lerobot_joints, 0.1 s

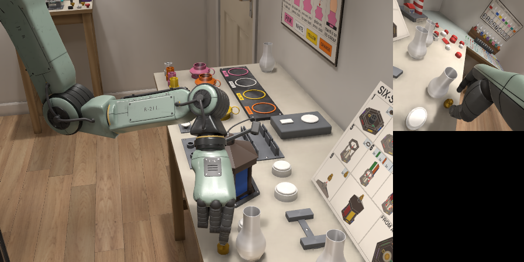R joints 43 11 95 -35 -92 67, 376 -429 915, 0 0 -100, -43 -90 0, 24, tips 19 26 149, 20 86 150, 8 52 89, -14 48 80. Torso joints 767. Base. Camera 20 -1108 1556, 36 80 -47, 90 -43 -3
{"j1.pos": 43.1, "j2.pos": 10.9, "j3.pos": 94.6, "j4.pos": -35.0, "j5.pos": -92.1, "j6.pos": 66.8, "grip.pos": 21, "thumb_x.pos": 19.2, "thumb_y.pos": 26.1, "thumb_z.pos": 148.7, "index_x.pos": 20.1, "index_y.pos": 85.8, "index_z.pos": 149.6, "middle_x.pos": 8.1, "middle_y.pos": 52.1, "middle_z.pos": 89.5, "ring_x.pos": -13.5, "ring_y.pos": 48.4, "ring_z.pos": 79.8, "t1.pos": 767.0, "forward.pos": 0.0, "left.pos": 0.0, "turn_left.pos": 0.0}

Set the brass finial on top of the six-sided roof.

{"j1.pos": 43.0, "j2.pos": 10.7, "j3.pos": 91.9, "j4.pos": -35.0, "j5.pos": -89.8, "j6.pos": 68.6, "grip.pos": 21, "thumb_x.pos": 19.0, "thumb_y.pos": 25.7, "thumb_z.pos": 148.9, "index_x.pos": 19.6, "index_y.pos": 86.3, "index_z.pos": 149.9, "middle_x.pos": 8.1, "middle_y.pos": 52.1, "middle_z.pos": 89.6, "ring_x.pos": -13.5, "ring_y.pos": 48.4, "ring_z.pos": 79.9, "t1.pos": 767.0, "forward.pos": 0.0, "left.pos": 0.0, "turn_left.pos": 0.0}
